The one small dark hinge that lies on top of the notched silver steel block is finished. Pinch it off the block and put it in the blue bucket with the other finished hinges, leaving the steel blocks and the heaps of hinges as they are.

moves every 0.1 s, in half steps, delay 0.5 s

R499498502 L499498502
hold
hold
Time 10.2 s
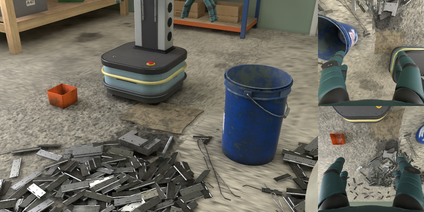C527 R441564650500600500587500451111t519434631i519566631m481566631r481434631e384518701 L540577619500600500413500548112t519566631i519434631m481434631r481566631e583541679

R499500502
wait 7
L500502500499498502500
L501508498501496504500
L502516494502494507500e496516499
L499522489503492509500e495522496
L496530486504490514500e491532495
L492540483508490517500e488538492
L485548481508490521500e484546491
L475558478508490523500e479552487
L464564475510490524500e473554479
L448568472510492524500e465554471
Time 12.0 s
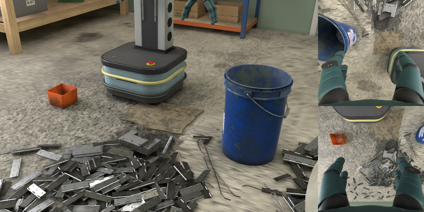C527 R441564650500600500587500451111t519434631i519566631m481566631r481434631e384518701 L540580617496600502411495545112t519566631i519434631m481434631r481566631e582544679

L432568469510496524500e455556462
L414568466510502524500e447554455
L398564464508506521500e437548444
L384558462508510517500e431538436
L374546461505512512500e425528430
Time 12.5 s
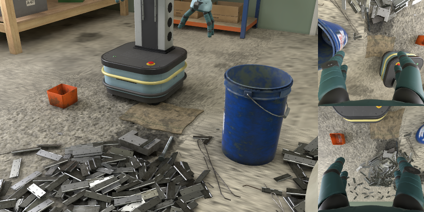C527 R441564650500600500587500451111t519434631i519566631m481566631r481434631e384518701 L535592613480598508410478537112t519566631i519434631m481434631r481566631e578555675

L370534460500516508500e422514427
L373522458495518503500e420498426
L380510456490520497500e420484426
L391500453488520490500e419470428
L408490450486520485500e422458431
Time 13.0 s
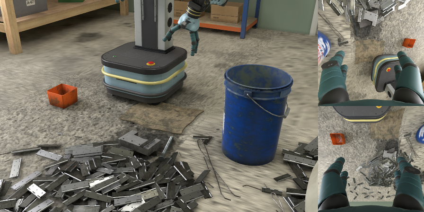C527 R441564650500600500587500451111t519434631i519566631m481566631r481434631e384518701 L515606605466593517415462537112t519566631i519434631m481434631r481566631e565564663

L428480447484518483500e426448439
L447474447482516478500e434442447
L464468446480512475500e440440455
L480462446480510475500e447438461
L495458446482506476500e453440469
